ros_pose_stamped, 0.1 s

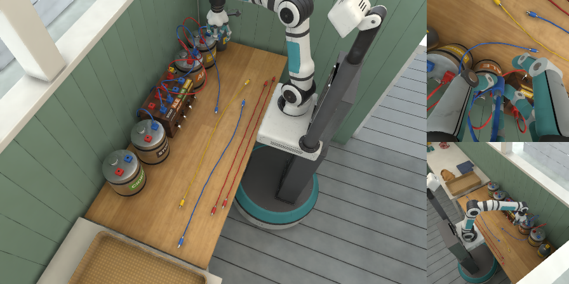R 521 -195 364, -3 1 -100, 44 90 -1, 10, tips 0 -15 146, 45 -15 151, 8 11 146, -6 9 146, -72 -23 154. Base. Camera 66 958 1395, 20 -47 -86, -92 -38 0
pose: {position: {x: 0.5206, y: -0.1954, z: 0.3640}, orientation: {x: -0.228, y: -0.974, z: 0.000, w: 0.015}}
gripper: {position: 0.0101}
thumb: {thumb_x: 0.0000, thumb_y: -0.0153, thumb_z: 0.1458}
index: {index_x: 0.0451, index_y: -0.0148, index_z: 0.1509}
middle: {middle_x: 0.0076, middle_y: 0.0109, middle_z: 0.1460}
ring: {ring_x: -0.0061, ring_y: 0.0086, ring_z: 0.1460}
little: {little_x: -0.0723, little_y: -0.0233, little_z: 0.1536}
base: {forward: 0.0000, left: 0.0000, turn_left: 0.000}

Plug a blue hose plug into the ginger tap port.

pose: {position: {x: 0.5552, y: -0.1294, z: 0.3611}, orientation: {x: -0.164, y: -0.986, z: 0.001, w: 0.010}}
gripper: {position: 0.0075}
thumb: {thumb_x: 0.0000, thumb_y: 0.0106, thumb_z: 0.1272}
index: {index_x: 0.0449, index_y: -0.0146, index_z: 0.1509}
middle: {middle_x: -0.0062, middle_y: -0.0094, middle_z: 0.1300}
ring: {ring_x: 0.0076, ring_y: -0.0105, ring_z: 0.1292}
little: {little_x: -0.0748, little_y: -0.0240, little_z: 0.1528}
base: {forward: -0.0001, left: 0.0000, turn_left: 0.000}
